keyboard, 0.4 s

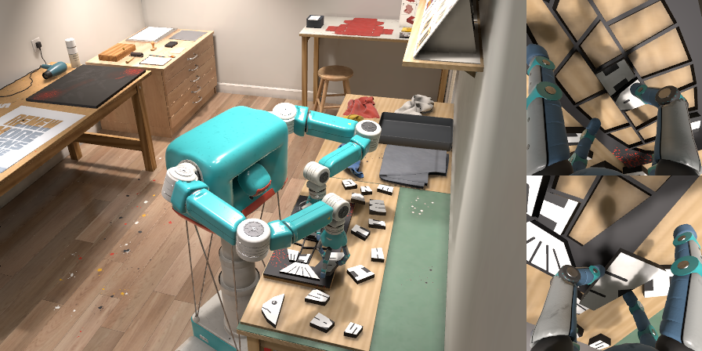R 181 1131 1246, 0 100 0, 89 0 -46, 36, tips 0 -24 123, 86 0 116, 0 25 123, -86 0 116. L 156 1137 1445, 6 100 -1, -99 6 11, 57, tips 0 35 124, 92 0 112, 0 -35 123, -94 0 111. Base. Camera 1212, -2 54 84, 100 4 0

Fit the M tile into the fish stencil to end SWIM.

R> a27 w48 e1 x15 L> d64 w80 j1 x1
